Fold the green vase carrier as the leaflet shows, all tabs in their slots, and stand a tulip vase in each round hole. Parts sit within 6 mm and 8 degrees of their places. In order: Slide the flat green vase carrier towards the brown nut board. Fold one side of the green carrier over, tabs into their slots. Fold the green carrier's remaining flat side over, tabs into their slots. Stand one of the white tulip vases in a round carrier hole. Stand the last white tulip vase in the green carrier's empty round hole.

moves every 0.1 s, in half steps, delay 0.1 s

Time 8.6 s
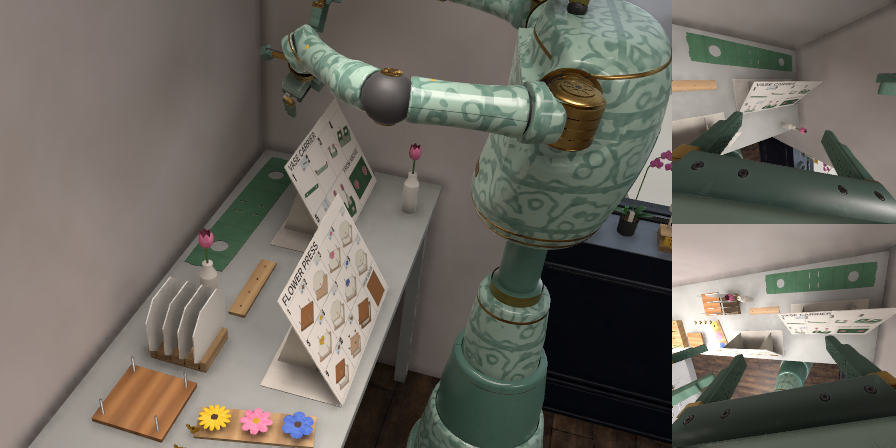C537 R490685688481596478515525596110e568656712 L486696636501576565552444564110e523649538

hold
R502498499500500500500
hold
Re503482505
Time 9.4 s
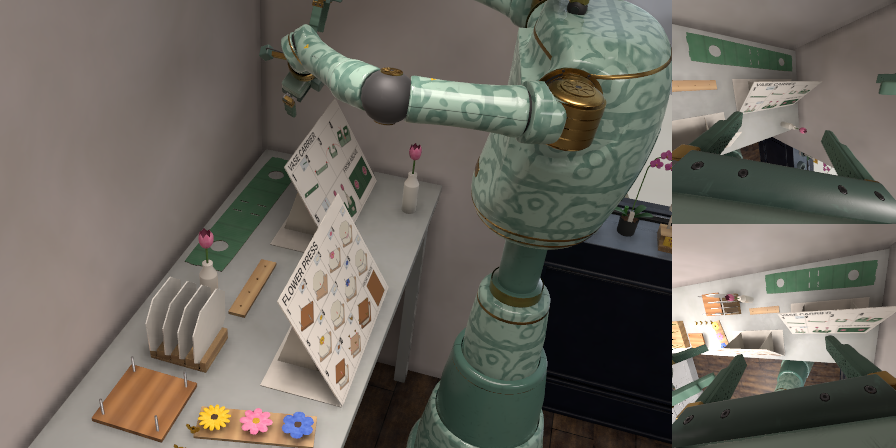C537 R490685688481596478515525596110e570650714 L486696636501576565552444564110e523649538

R502500499e507456501
R501498497e505450497
Re506454494
Re505456493
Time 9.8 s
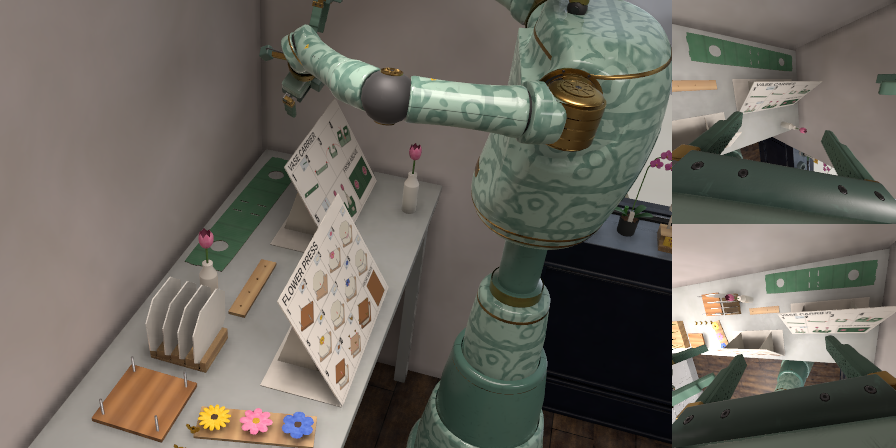C537 R490685688481596478516525596110e572641714 L486696636501576565552444564110e523649538

Re503454489
Re501452486
R502500499499500498500e501454481
Re499456478
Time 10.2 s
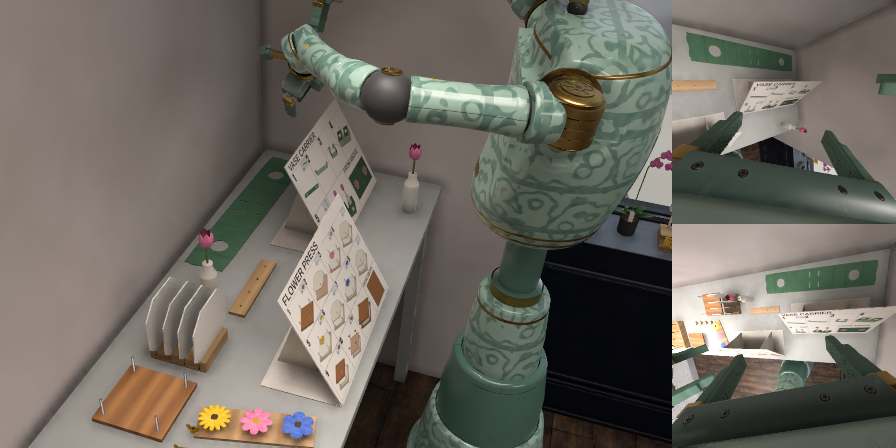C537 R490685688481596478516525596110e573631712 L486696636501576565552444564110e523649538

hold
Re500484491
hold
hold
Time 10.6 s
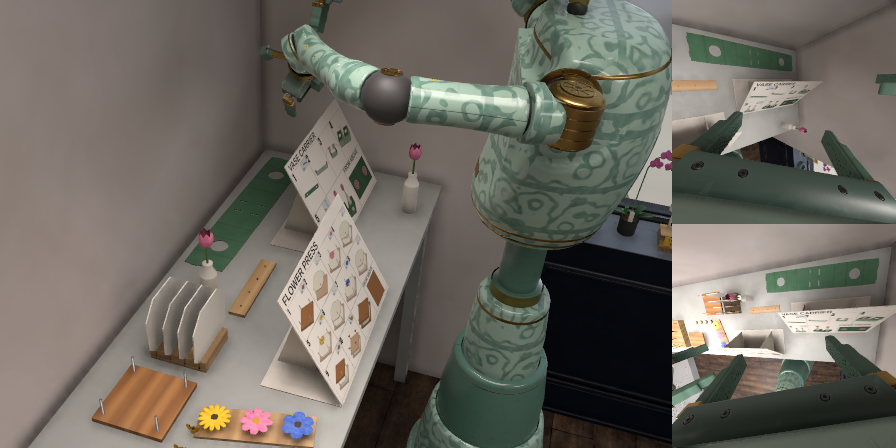C537 R490685688481596478516525595110e573625709 L486696636501576565552444564110e523649538

hold
R502502499 L502500499
R502506499e502520508 L502506499e499520498
R502516499e500540513 L502516499e498540496
R501526502e500552513 L500528500e498552496
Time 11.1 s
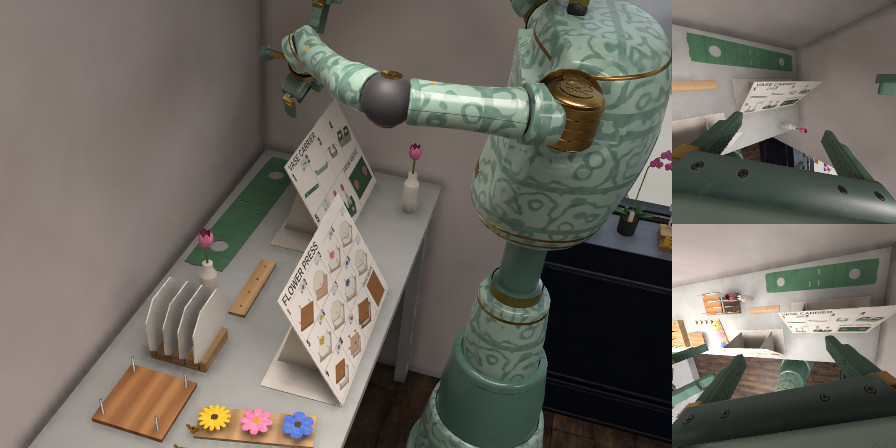C537 R491686688481596478516525595110e573626709 L486697636501576565552444564110e523650538

R500536500e499558512 L500536500e499556498
R500544500e499562512 L500544500e499562498
R502544499e500556509 L500542500e499558498
R502540499e501552506 L499538498e499552498
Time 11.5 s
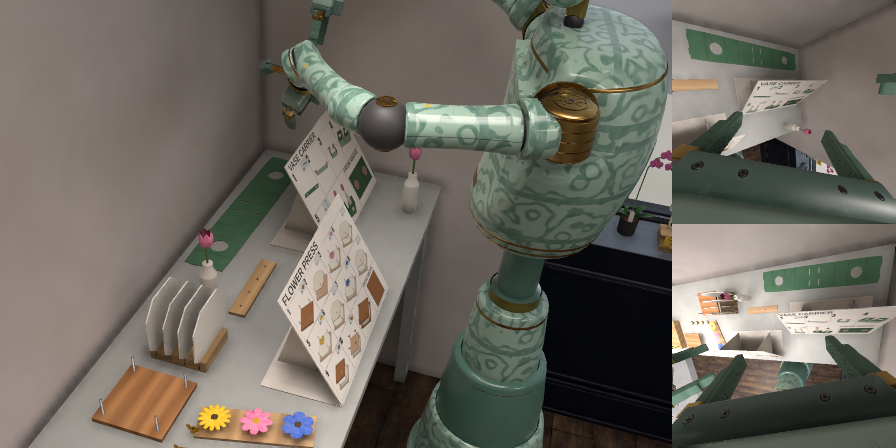C537 R490694688482596478516525595110e573638712 L486705636501576565552444564110e523662538

R502540499e500554504 L502540499e499552498
R502542499e498558505 L502544499e499556498
R500544500e498556505 L502546499e499556498
R500538500e500548504 L500538500e499548498
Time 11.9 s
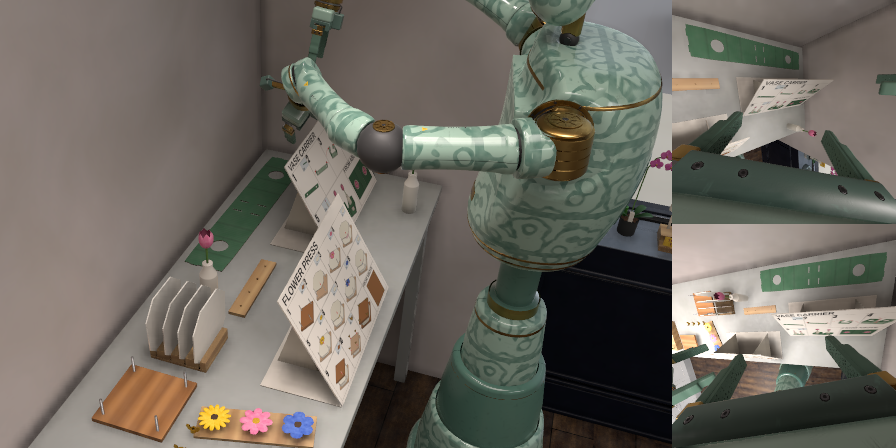C537 R491703688482596477516526595110e572649713 L486715636501576565552444564110e523673538

R500534500e500544504 L500534500e499544498
R502536499e500544504 L502534499e499544498
R502536499e500542504 L502534499e499542498
R502532499e499540503 L500532500e499540498
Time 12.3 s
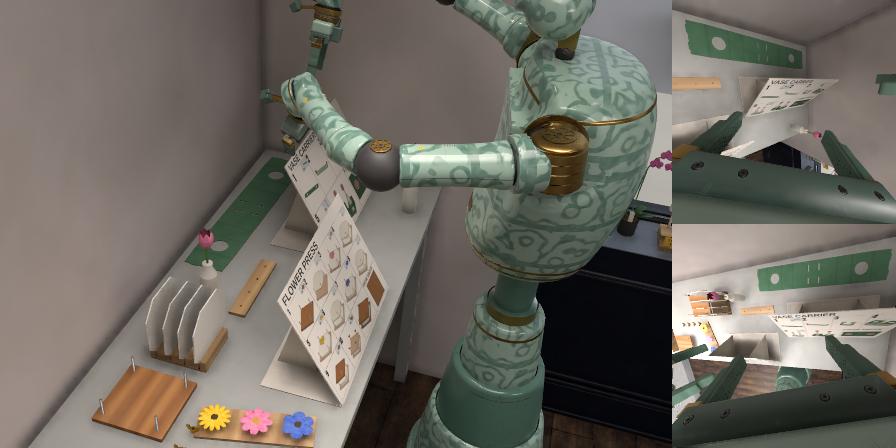C537 R490711688482596477516526595110e572659714 L486722636501576565552444564110e523683538

R502532499e499542503 L500534500e497542499
R500540500e500550504 L502542499e497550499
R500540500e498550505 L502542499e496550497
R502544499e498552505 L500542500e497550499
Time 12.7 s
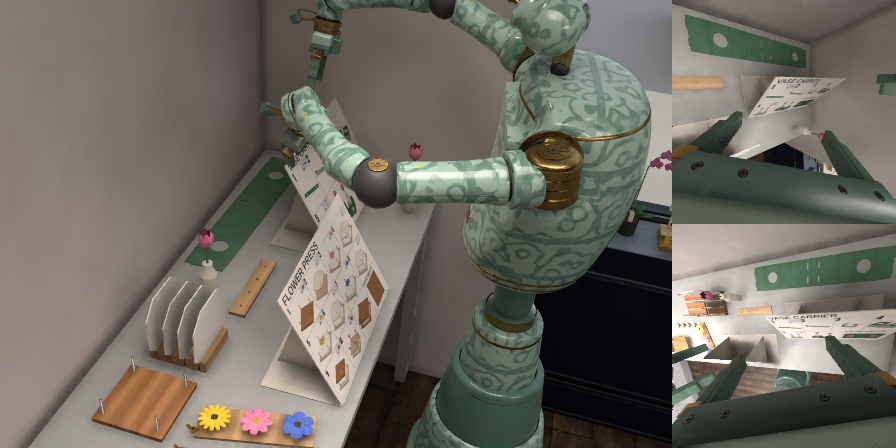C537 R490719688481596477516526595110e572668715 L486730636502576565552444564110e522692538

R502542499e498552505 L500540500e497550499
R500540500e498548505 L502538499e496548497
R500538500e498548505 L502540499e496548497
R502540499e498550505 L500542500e496548497
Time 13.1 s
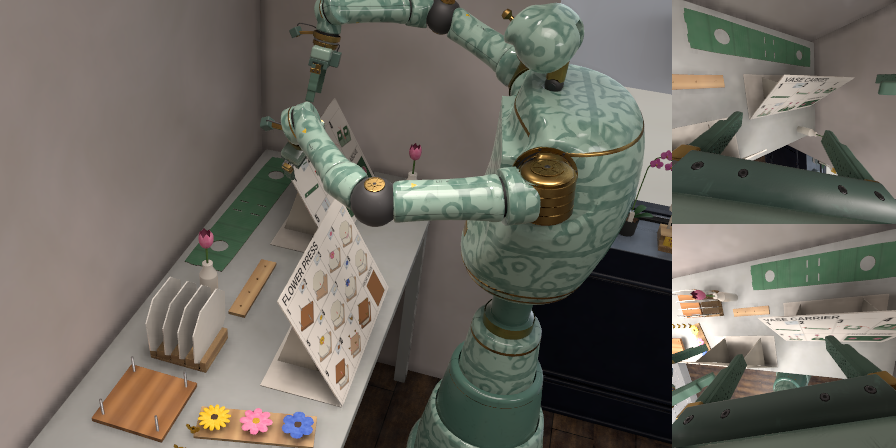C537 R490728688482596477516526595110e572679715 L486739636502576565552444564110e522703537

R502544499e498552505 L500544500e495552498
R501546502e498554505 L502544499e495554498
R500546500e497556506 L502544499e496556497
R502540499e497552506 L500540500e495550498
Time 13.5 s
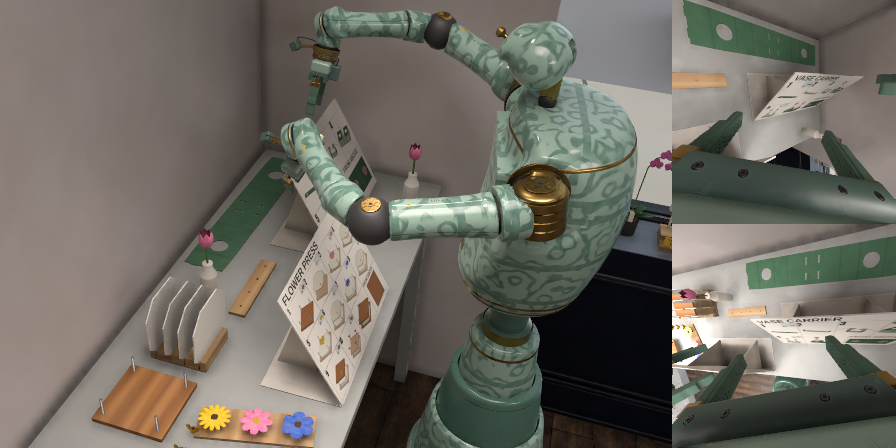C537 R490737689482596477516526595110e571690717 L486748636502576565552444564110e521713537

R502540499e498552505 L503542501e495552498
R502538499e497554506 L503538501e494552497
R502534499e497552506 L502534499e494550497
R502524499e498540505 L500524500e495538498
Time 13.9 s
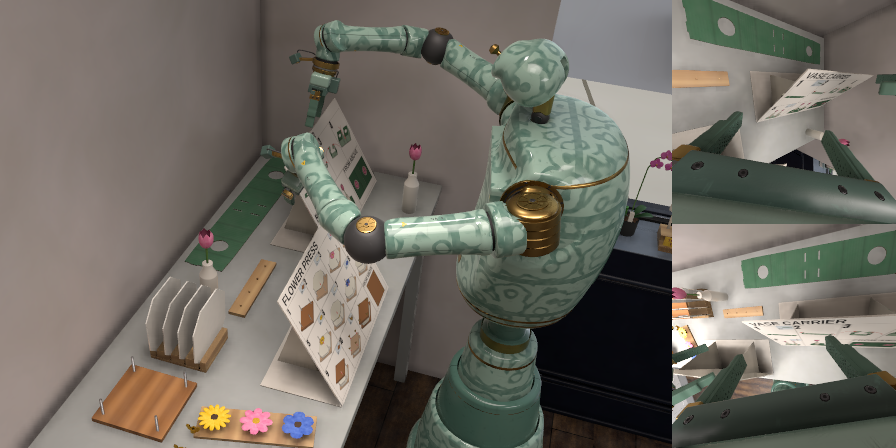C537 R490745688482596477516526595110e571701718 L486757636502576565552444564110e520724537

R502512499501500502500e497526504 L502512499e497524499
Re499514503 L502502499501500502500e500512500
hold
hold
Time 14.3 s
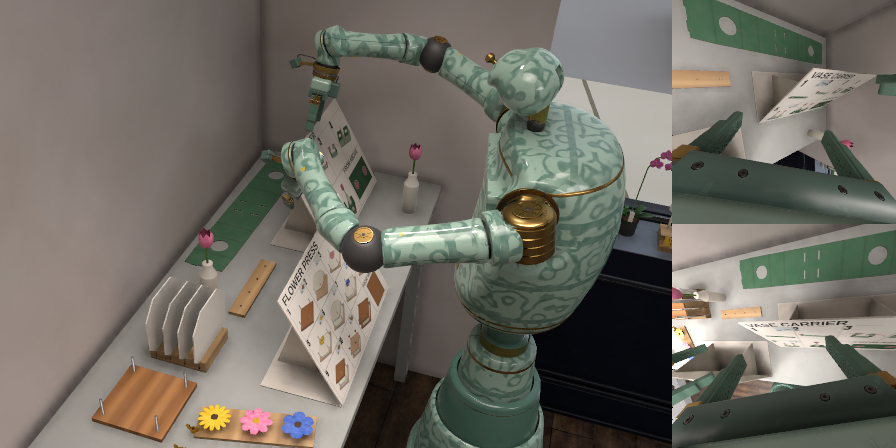C537 R490748688481596478516525595110e570707719 L486759636501576565552444564110e519730536

hold
hold
hold
B502498501
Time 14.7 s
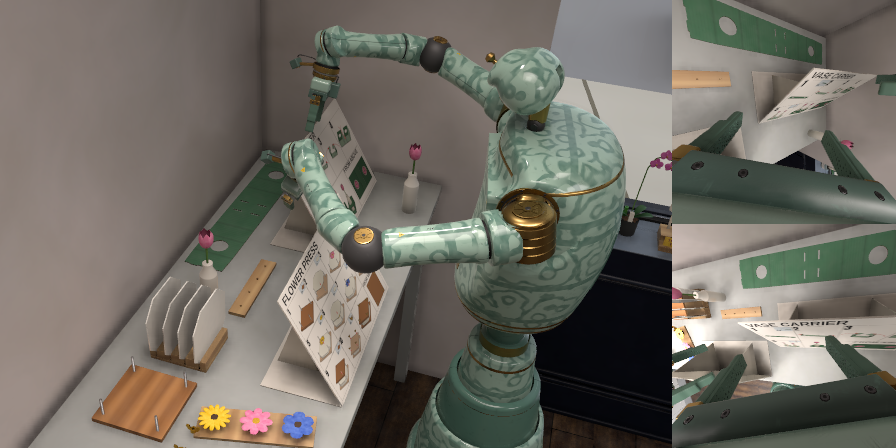C537 R490748688481596478516525595110e570707719 L486759636501576565552444564110e519730536

B505496501
B509493502
B513491503
B516489505
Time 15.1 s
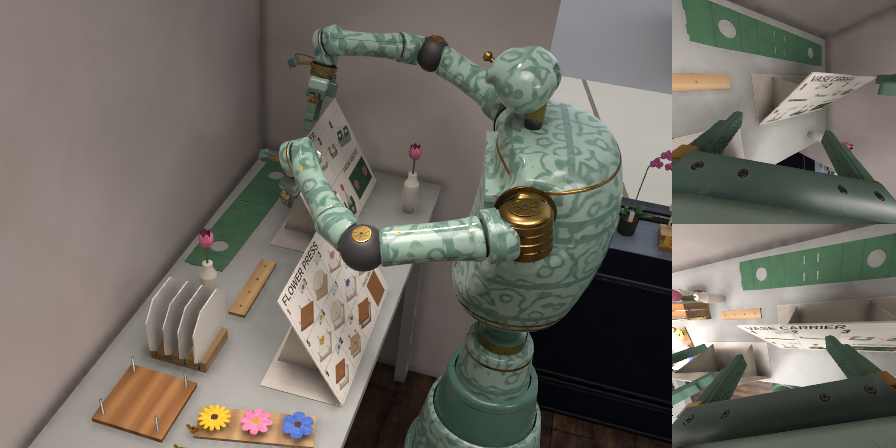C537 R488748690481596478515525596110e569707720 L484759638501576565552444564110e518730538

B518487505
B520485505
B522483506
R501500502 B524482506
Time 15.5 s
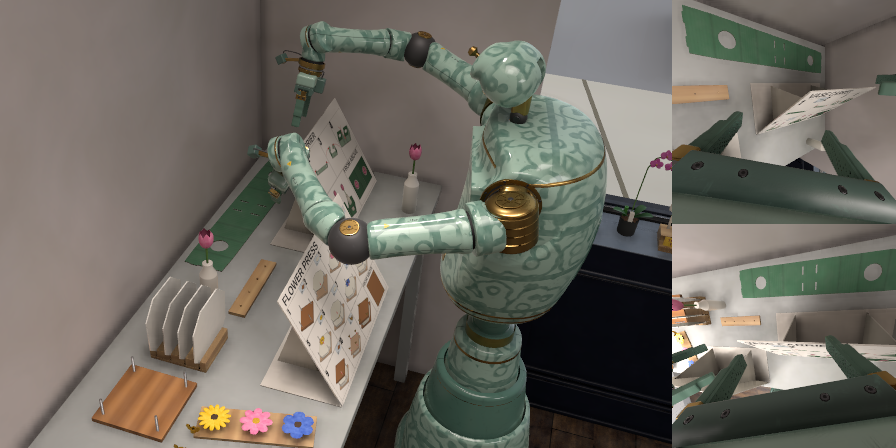C537 R480748695481596477514525596110e561707726 L476759643500576565551444565110e512730543

B525481507
B526481507
B526481507
B525482506
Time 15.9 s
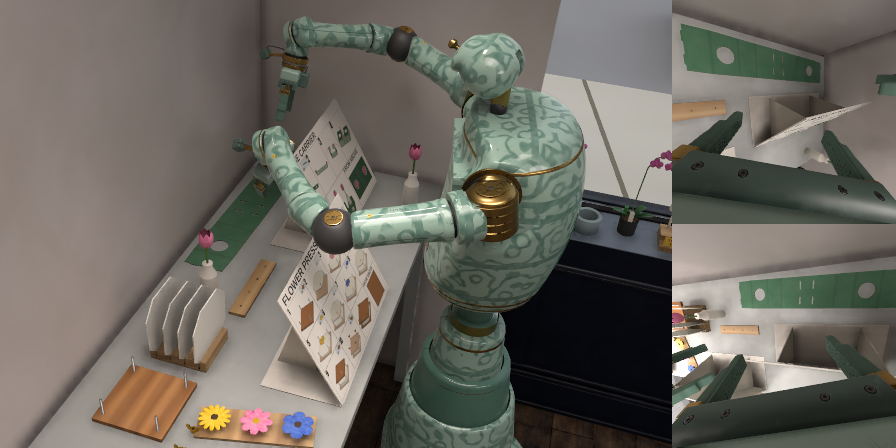C537 R469748702482596477512525596110e549707734 L466759649499576565550444566110e504730550

B524483506
B522484506
B520485505
B518486505
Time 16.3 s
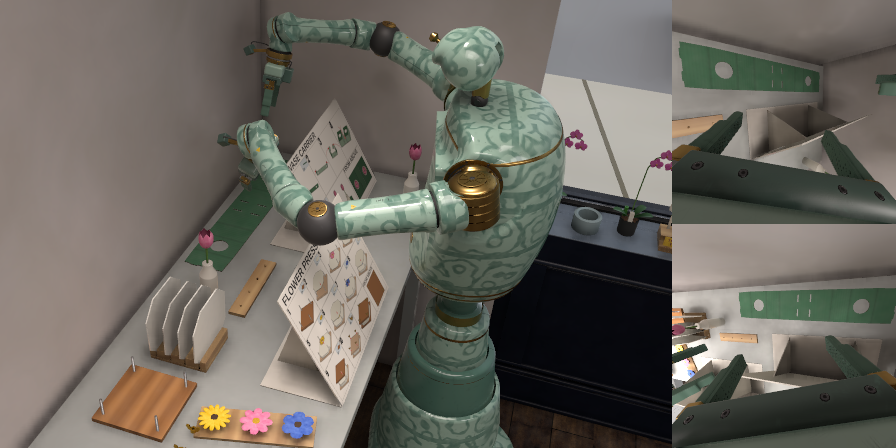C537 R459748708482596477510525596110e538707742 L457759655497576565549444567110e497730557

B515489504
B512491503
B509493502
L504498498 B505496502
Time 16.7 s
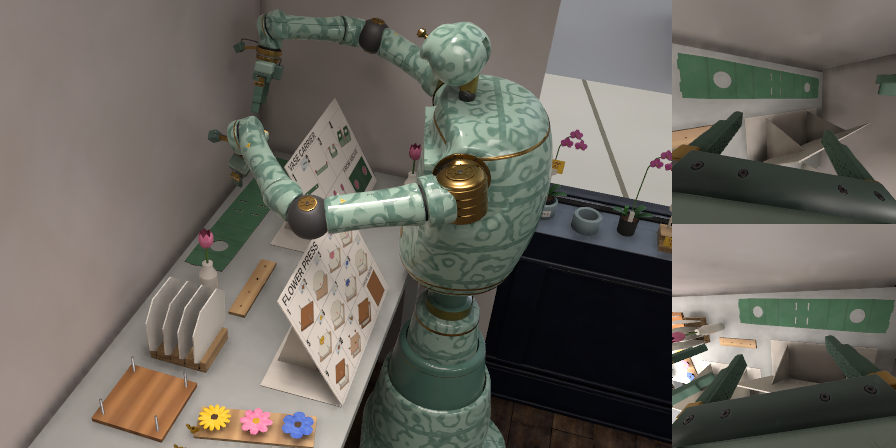C537 R453748712483596476509525596110e531707747 L451759659497576565548444567110e492730562

hold
hold
hold
hold
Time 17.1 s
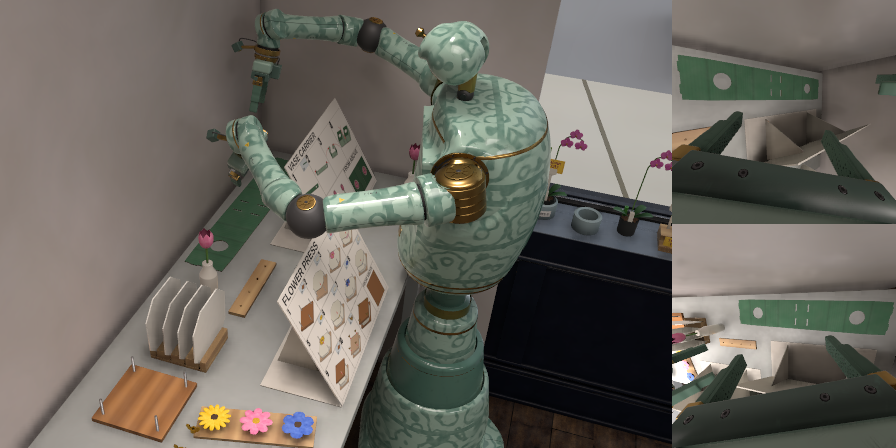C537 R452748712483596476509525596110e529707748 L451759659497576565548444567110e491730562

hold
hold
Re504478498 Le500500500
Re507458497
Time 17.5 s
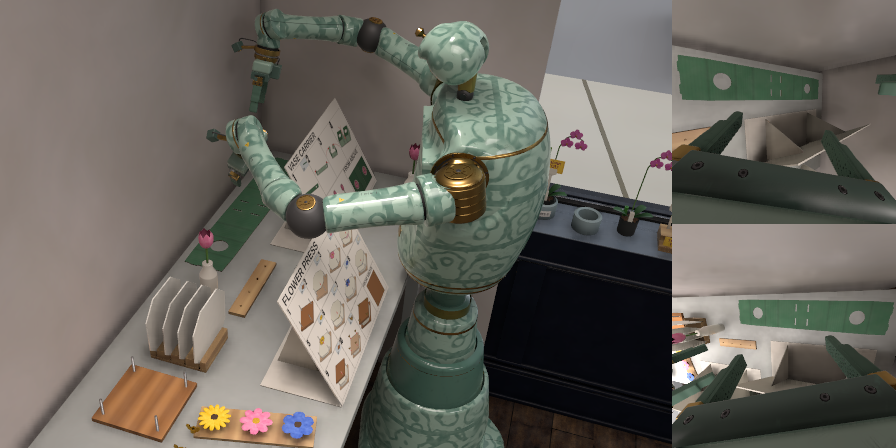C537 R452748712483596476509525596110e530707748 L451759660497576565548444567110e491730562

R501498497e506452493
Re505456491
Re504458489
Re505454487
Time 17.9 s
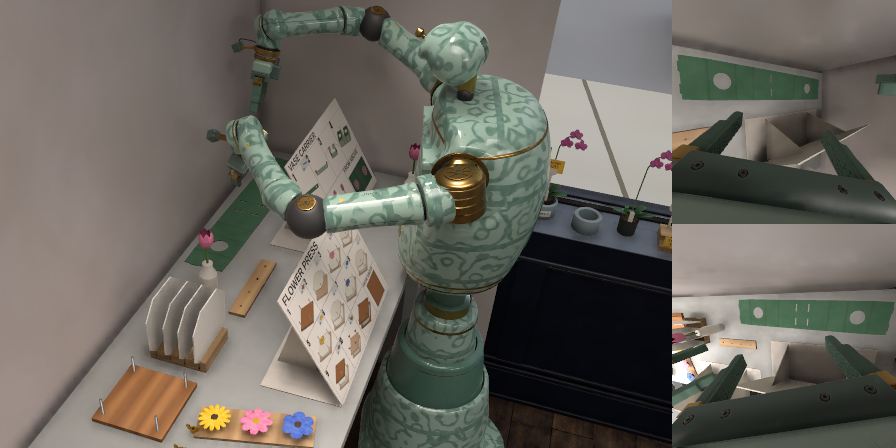C537 R452748712482596477509525596110e531698747 L451759660497576565548444567110e491730562

R502500499e503454483
Re503456481
Re502458479
R502498499
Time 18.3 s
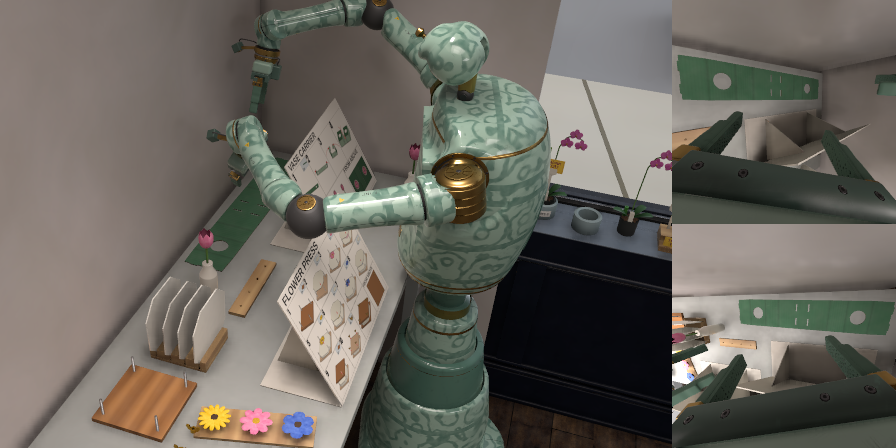C537 R452748712482596477509525596110e532689744 L451759660497576565548444567110e491730562

hold
hold
hold
Le498486496
L503498501e495460494
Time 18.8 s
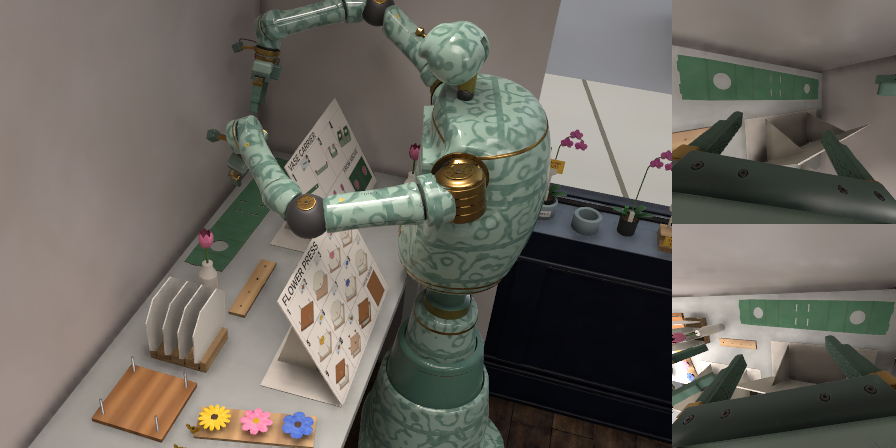C537 R452748712482596477509525596110e532686742 L451759660497576565548444567110e491730562

Le494442492
Re500496496 L502500499e498440495
Le498442496
Le502444499
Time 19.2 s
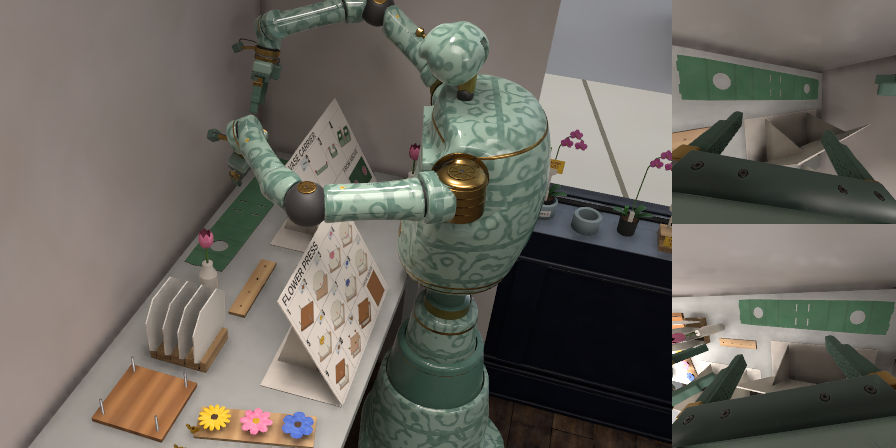C537 R452748712482596477509525596110e532686742 L451759660496576565548444568110e490720561

L504498498e501446506
Le502448510
L502500499
L500498500
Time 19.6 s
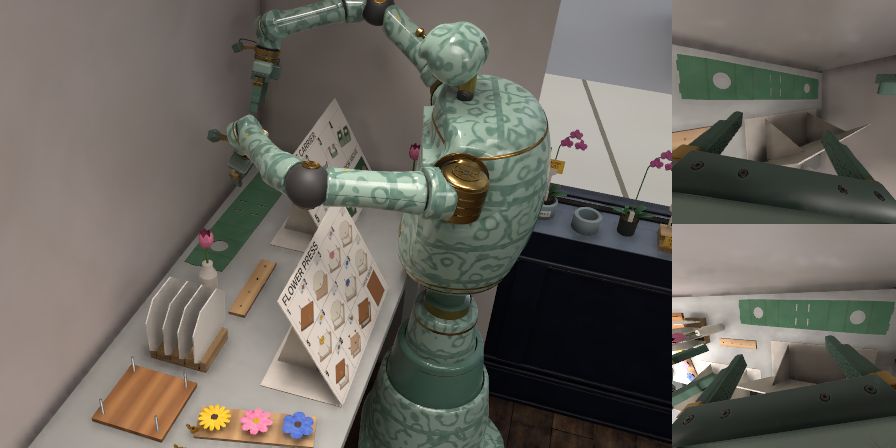C537 R452748712482596477509525596110e532686742 L451759660496576565548444568110e490709562

hold
hold
hold
R504520505499500498488 L501512502499500498488
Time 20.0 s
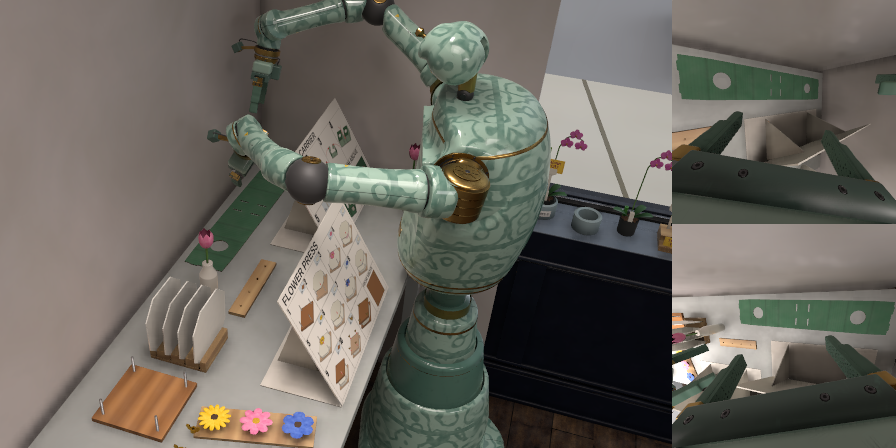C537 R452748712482596477509525596110e532685742 L451759660496576565548444568110e490708562

R504546509499500498465e497536517 L499528503499498498465
R505574520503502497500e494560525 L494546507500494500500
R506588528506506495475e494572527 L489556509499490503478
R507594536508510494500e495570522 L490560511497486503500
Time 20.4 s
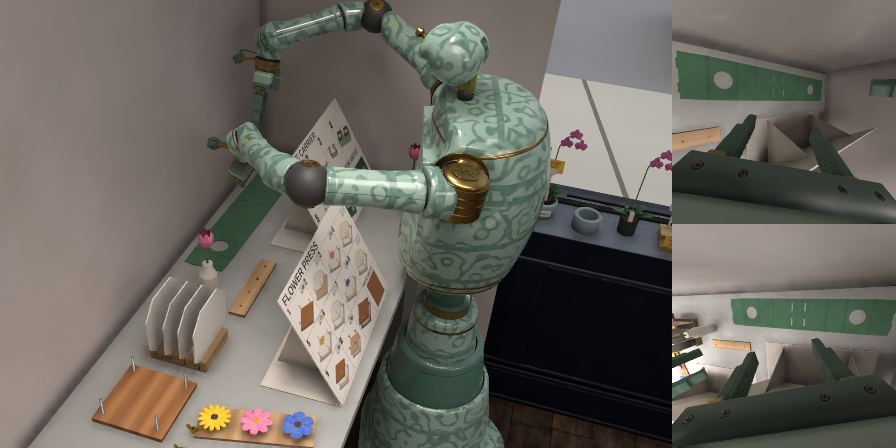C537 R453759715484596478510524597060e531692744 L450766660495576565546444569061e490711563

R509594540510512493478e495556513 L489562509497484503477
R509594544514514492500 L489562509498482505500
R510592548515516489478 L488562508498478505479
R509590551515516489500e488546497 L489562509498478505500e500492539
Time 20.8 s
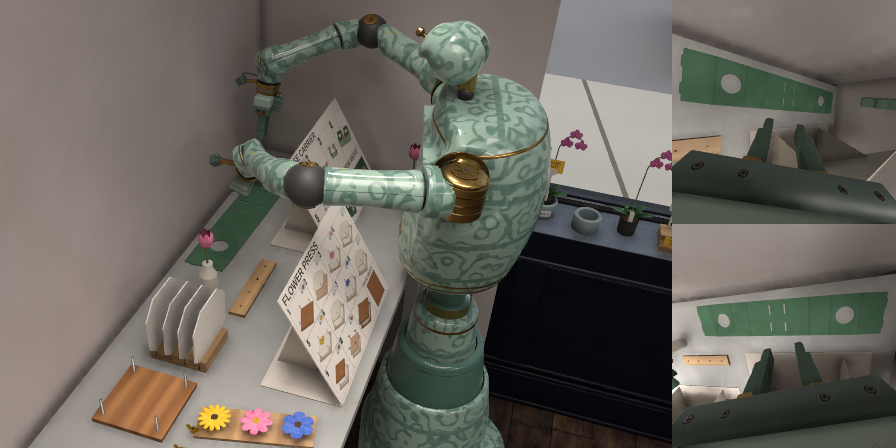C537 R454776722488598485519517597030e529704747 L448778662486577563540446574030e490714568

R509586551514514492493 L489560509496478506492e503488545
R511576543512512492500 L490550507495482504500e503494545
R508556532508508494500 L493536503497486503500e503498531
R505532515 L496522500
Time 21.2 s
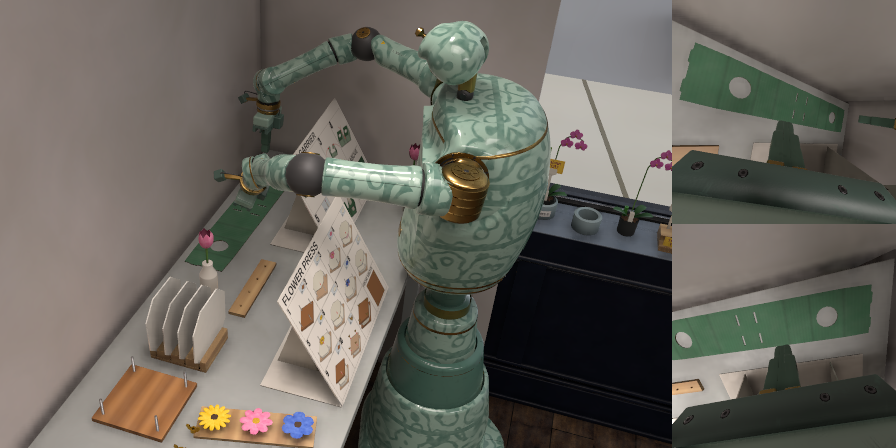C537 R456796733495600497530505595000e526713746 L445791665474577558530449581000e490714576

R502510505502502499500
hold
hold
hold
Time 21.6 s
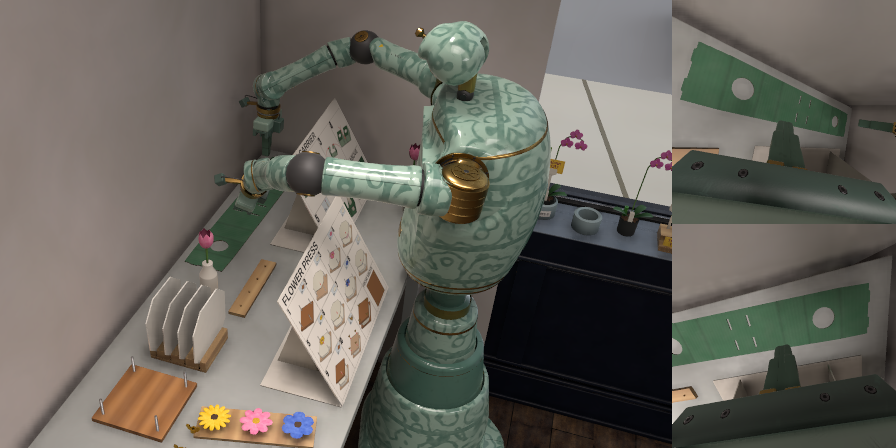C537 R456799734495600498532504595000e525715745 L444793665472577557529450581000e490714578

hold
hold
R501498497
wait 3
R498516496 L499514494500494500500e500506500
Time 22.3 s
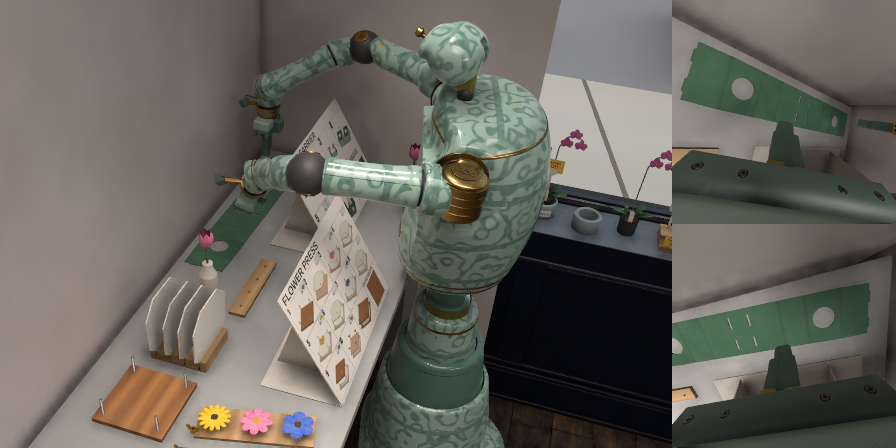C537 R456798734495600498531504595000e525715745 L444793665472577557529450582000e490714578

R495536494502500499500 L494532487502490499500e498522501
R494560492 L492554482501486497500e499540498
R491572491501502497500 L488564479501484497500e499556498
R493580490503502497500 L492570482501482497500e503564497
